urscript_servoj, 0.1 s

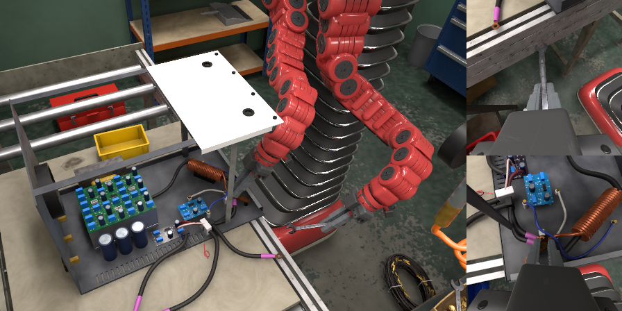R joints -93 18 19 12 -7 -33 77, 474 289 65, 48 -13 -87, -28 -96 -1, 12. L joints 72 5 25 25 90 -35 -76, 291 481 22, 53 -26 -81, -43 -90 0, 9. Torso joints 676. Camera 856 864 916, -37 -59 -72, -87 48 6
servoj([-1.6174, 0.3087, 0.3319, 0.2064, -0.1263, -0.5796, 1.3360]) # right
rq_move(216) # right
servoj([1.2501, 0.0809, 0.4307, 0.4399, 1.5678, -0.6153, -1.3284]) # left
rq_move(225) # left
set_torso([0.676])

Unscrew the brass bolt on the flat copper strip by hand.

servoj([-1.5605, 0.2529, 0.3363, 0.2804, -0.0138, -0.5967, 1.1861]) # right
rq_move(255) # right
servoj([1.2520, 0.0807, 0.4311, 0.4399, 1.5686, -0.6150, -1.3297]) # left
rq_move(255) # left
